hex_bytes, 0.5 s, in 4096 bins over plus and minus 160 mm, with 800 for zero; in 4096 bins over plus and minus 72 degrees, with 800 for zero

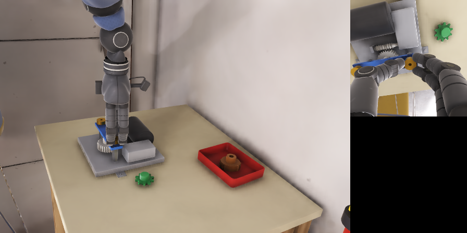R -125 429 759, -1 100 0, 24 0 -97, 14, tips 0 -19 176, 15 16 177, -15 19 177. Camera 1371, 3 43 90, 100 -8 0

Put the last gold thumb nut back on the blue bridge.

81D8198008017FEDC2FFB800800800800800800800800800
